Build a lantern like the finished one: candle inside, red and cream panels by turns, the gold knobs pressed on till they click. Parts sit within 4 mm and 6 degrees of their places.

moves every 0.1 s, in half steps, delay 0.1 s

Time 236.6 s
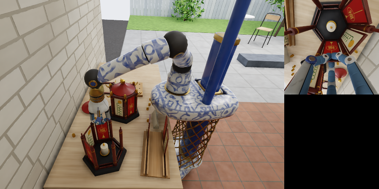C537 R457645386499600505404498528002t500493645i506503646m488506647e532550394

R502510499500482500500
R503504501500486500500t500509496m516493492
hold
hold
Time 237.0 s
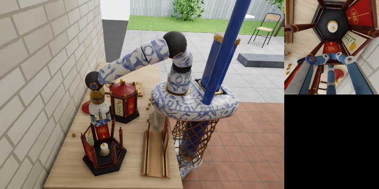C537 R457646386499600505402498520002t500493645i505503646m488505647e531550395

hold
R500490500
R501476497e507494500
R501470490m516492491e512494500
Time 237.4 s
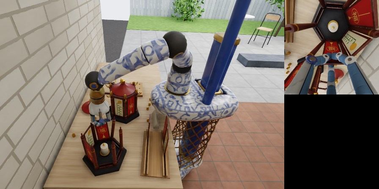C537 R457645386499600505402498519002t500493646i506503646m488506647e532549395

R505472481e509494499
R504480475e508498498
R506488471e506504494
R505496481e504504495
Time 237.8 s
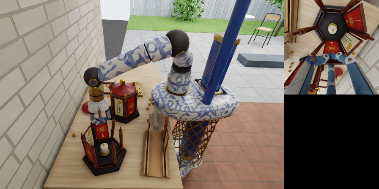C537 R458640382499600505402498519002t500493646i506503646m488506647e534549394

Re501502497
hold
hold
hold
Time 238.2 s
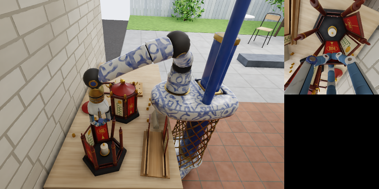C537 R459640380499600505402498519002t500493646i506503646m488506647e534549394

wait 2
R499510517501504502500
R497520534502508503500
R496524533502508503500
R498522520
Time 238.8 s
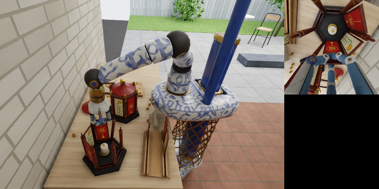C537 R458642384498600506403497522002t500493646i506503646m488506647e534549394

R500522507501502502500
R499520503
R501518502
R501516502500498500500
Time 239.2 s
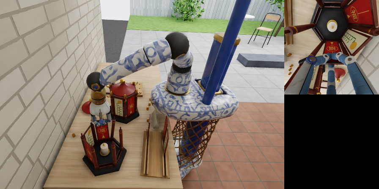C537 R458647386497600507403496524002t500493646i506503646m488506647e533550393

R500510500500490500500
R500506500500482500500
hold
hold
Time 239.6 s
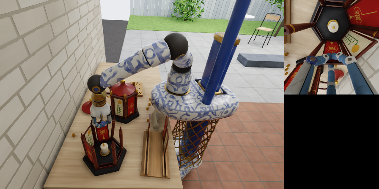C537 R458649386497600506401496516002t500493646i505503646m487505647e533550394

hold
Rt500508495
Rt500503497i494497495m511495494
Rt500493500i505503499m502501498
R500500500t500487501i512507501m495505499
Rt500487502i512507502m495506500
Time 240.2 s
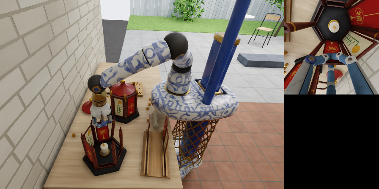C537 R458650386497600506401496516004t500491645i507503645m487505647e532550394

Rt500490501i509506502m494505500
Rt500497501i504503501m497502501
Ri501501500m499500500
Rt500501500
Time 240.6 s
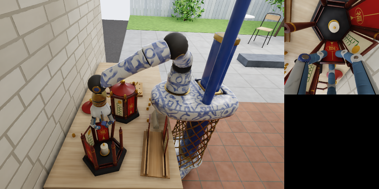C537 R458650386497600506401496516027t500478647i518511647m481511647e532550394

hold
hold
hold
hold
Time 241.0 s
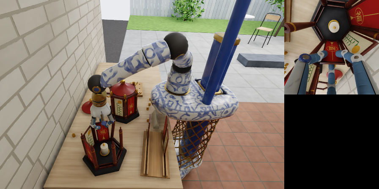C537 R458650386497600506401496516026t500479647i518511647m481511647e532550394

hold
hold
hold
R500498500
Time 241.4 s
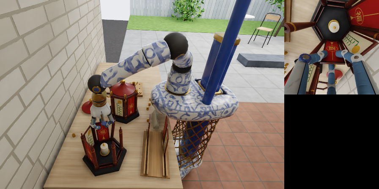C537 R458650386497600506401496516026t500479647i518511647m481511647e532550394

R500490500
R500480500
R500462500e510486506
R503446501499498498500e515478510
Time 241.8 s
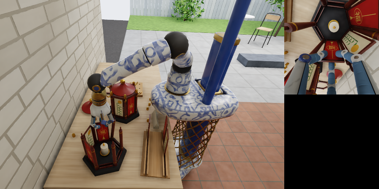C537 R458647386496600506401495516026t500479647i518511647m481511647e534548394

R516436500496492498500e523464519
R532438502495488496500
R549460508494484494500
R557484513494482494500
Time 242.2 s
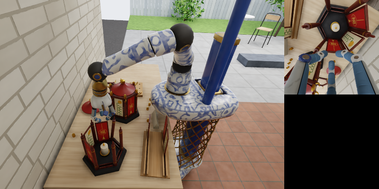C537 R463634386498600503401498510026t500479647i518511647m481511647e539540400

R548502511495484496500
R533508508496490498500
R515506502
hold
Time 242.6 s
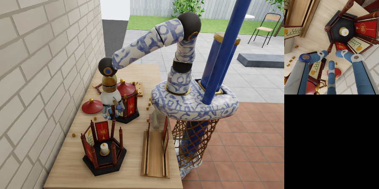C537 R471634388500600500400500500026t500479647i518511647m481511646e543535403

hold
hold
hold
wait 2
R503508510
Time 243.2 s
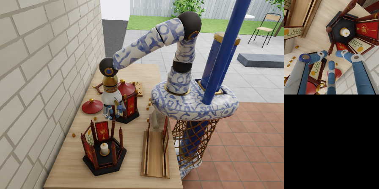C537 R472634388500600499400500500026t500479647i518511647m481511646e543535403

R505516516
R504524514
R501530509502500499500
R500530504
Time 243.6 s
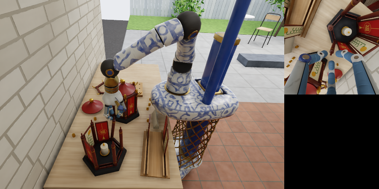C537 R472637390500600499400500500026t500479647i518511647m481511646e543535404

R500522500
R500510500
hold
hold
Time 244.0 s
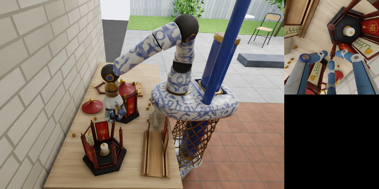C537 R472642391501600500400501500026t500479647i518511647m481511646e541537402

hold
Rt500505500i496497500m504498500
hold
Rt500505500i496497500m504498500
Rt500505500i495498500m504498500
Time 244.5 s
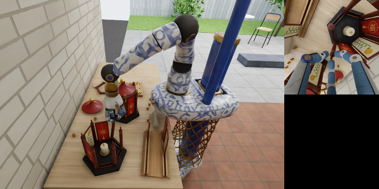C537 R472642391501600500400501500018t500483647i515508647m484509647e541537402

Rt500505500i496498500m504498500
Rt500505500i495498500m504497500
Rt500506500i495497500m504497500
Rt500506500i495497500m505497500
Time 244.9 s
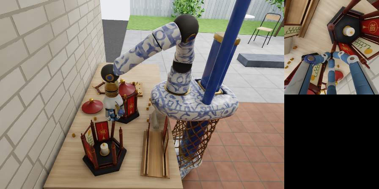C537 R472642391501600500400501500006t500490647i509506647m489506647e541537402

Rt500506500i495497500m505498500
Rt500502498i497498498m503499498
Rt500505496i492495494m507496495
Rt500508495i488493492m511494493
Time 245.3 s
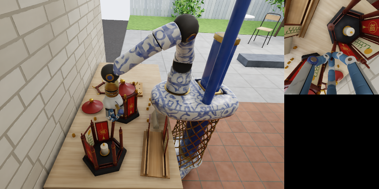C537 R472642391500600500400500500003t500492647i509505647m490505647e541537402

Rt500509495i487493492m512494493
hold
hold
R498500501
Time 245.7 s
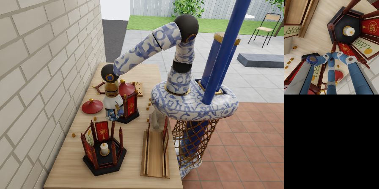C537 R472642391500600500400500500002t500493646i508505647m491505647e541537402

R495500499498502501500t500508496
R491500496
R486500496500500500500
R485498498e492514491
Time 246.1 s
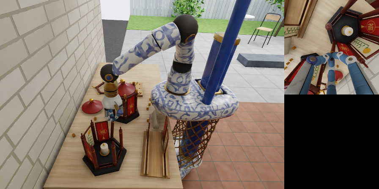C537 R470642390500600500400500501002t500493646i508505647m491505646e540537402

R485498498
R489500497t500505498i491494494m508497496
R492500498
Ri492496496
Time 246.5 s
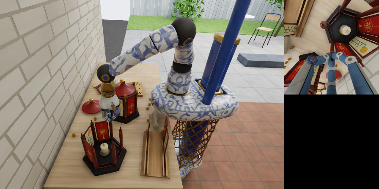C537 R468642390500600500400500501001t500493646i507504646m491505646e539539401

Rt500505497
hold
hold
Rt500502499i496498498m504498498
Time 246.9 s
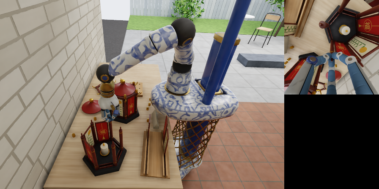C537 R468642390500600500400500501001t500493646i507504647m491505646e538540400

Rt500500501i501500500m501500500
Rt500499500m499500500
Rt500499500i501501500m499501500
Rt500498499i501501499m498501499
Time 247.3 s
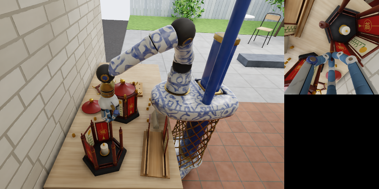C537 R468642390500600500400500501004t500492647i509505647m489506647e538540400

Rt500497500i502502500m498502500
Rt500491500i507504500m493504500
Rt500489500i509505500m492505500
Rm495503500
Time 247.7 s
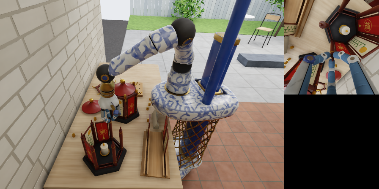C537 R468642390500600500400500501018t500483647i514508647m484509647e538540400

hold
hold
hold
hold
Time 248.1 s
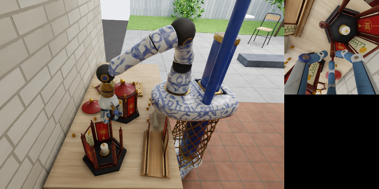C537 R468642390500600500400500501026t500479646i518511647m482511647e538540400

hold
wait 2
R498492501t500499500m499500500
R498482501
R500472500
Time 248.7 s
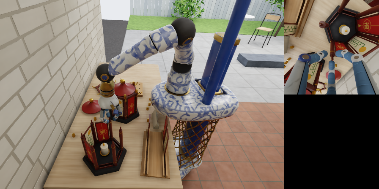C537 R467640390500600500400500501027t500479646i518511647m481511647e539539401

R503466501
R516472504500492500500
R534484506500484500500
R549490508500478500500
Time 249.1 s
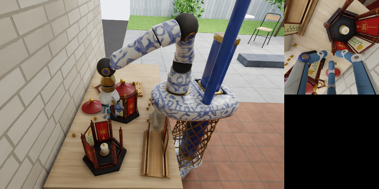C537 R471635390500600499400500495027t500478646i518511647m481511647e542534404

R559492509502472499500
R564494511502468499500
R564494511502464499500e538468536
R563496512499464498500e534470538
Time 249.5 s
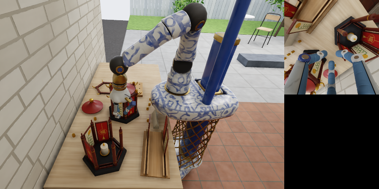C537 R484633392499600500404499472027t500478646i518511647m481511647e551527412

R563498512499464498500
R562502514502464499500
R562508514502464499500
R561514513502464499500
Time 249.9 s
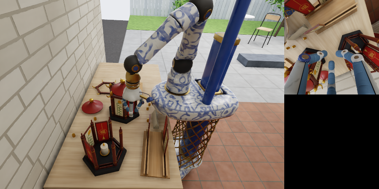C537 R496634395499600500413499451027t500478646i518511647m481511647e555522419

R558518512501462497500
R558522512501464497500
R560526511500466500500
R557526510500468500500
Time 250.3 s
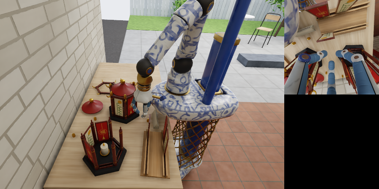C537 R510639398500600500432499427027t500478646i518511647m481511647e558518429

R550524510502474499500
R535518507502482499500
R521512504499488498500
R510506501
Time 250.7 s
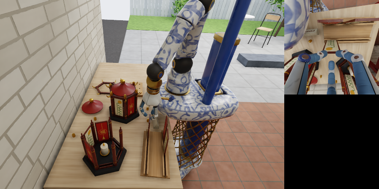C537 R518643399500600500444500417027t500478646i518511647m481511647e559517431

hold
hold
hold
hold
hold
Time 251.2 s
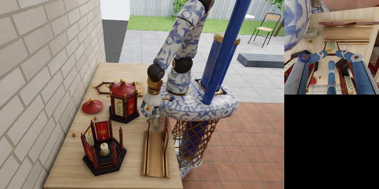C537 R518643399500600500444500417027t500478646i518511647m481511647e559517430

hold
R498514501
R497530502501500502500
R497534502e498516457
R498530501e496514465
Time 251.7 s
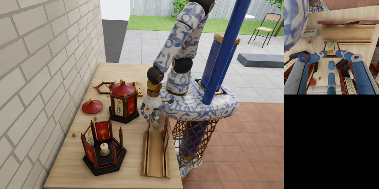C537 R518647399500600500444500417027t500478646i518511647m481511647e559519427

R501518502500500500500
hold
hold
hold
Rt500505500i496498500m504498500
